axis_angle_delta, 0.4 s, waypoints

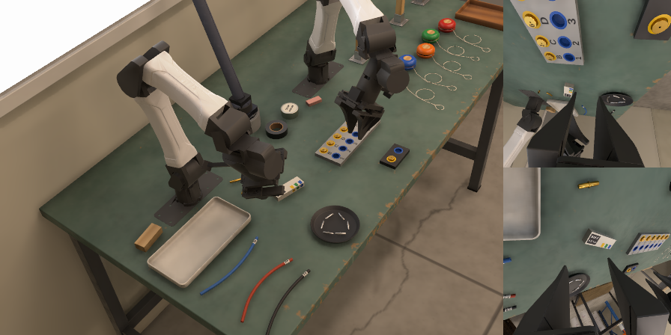R 251 -226 84, 17 52 -84, -45 80 40, 57. L 348 37 102, -15 -56 -82, 97 -22 -2, 31. Camera 903 -955 1081, -49 53 -69, 78 61 -9

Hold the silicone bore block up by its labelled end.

right position: -0.4 1.3 -0.4; rotation: -0.30 -0.37 0.88 23.8; gripper: 5.4
left position: 0.0 0.0 0.0; rotation: -0.44 -0.77 0.47 0.1
